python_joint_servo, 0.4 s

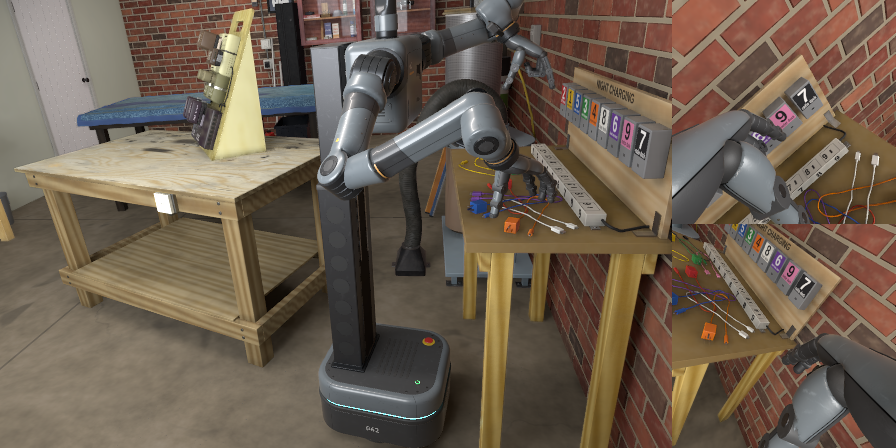R joints -11 46 34 115 90 -92 -39, 422 -432 1058, 3 17 -99, 70 70 14, 96, tips 17 -13 122, 29 106 123, 6 107 125, -18 107 121. L joints 88 58 -54 121 -108 97 -99, 439 18 1232, 0 -3 -100, -100 -4 0, 70, tips 17 12 122, 29 -105 124, 6 -44 75, -13 -40 67. Torso joints 755. Base. Camera 405 -1438 1438, -33 86 -39, 94 33 -8
right.servo_j([-0.193, 0.799, 0.586, 2.009, 1.571, -1.599, -0.676])
right.gripper.move(0.096)
right.move_thumb(0.017, -0.013, 0.122)
right.move_index(0.029, 0.106, 0.123)
right.move_middle(0.006, 0.107, 0.125)
right.move_ring(-0.018, 0.107, 0.121)
left.servo_j([1.537, 1.007, -0.947, 2.111, -1.881, 1.700, -1.725])
left.gripper.move(0.070)
left.move_thumb(0.017, 0.012, 0.122)
left.move_index(0.029, -0.105, 0.124)
left.move_middle(0.006, -0.044, 0.075)
left.move_ring(-0.013, -0.040, 0.067)
torso.move(0.755)
base.move(0.000, 0.000, 0.000)

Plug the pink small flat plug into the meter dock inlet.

left.servo_j([1.284, 1.295, -0.934, 2.304, -1.958, 1.482, -1.670])
left.move_thumb(0.017, 0.013, 0.122)
left.move_index(0.029, -0.105, 0.123)
left.move_middle(0.006, -0.043, 0.075)
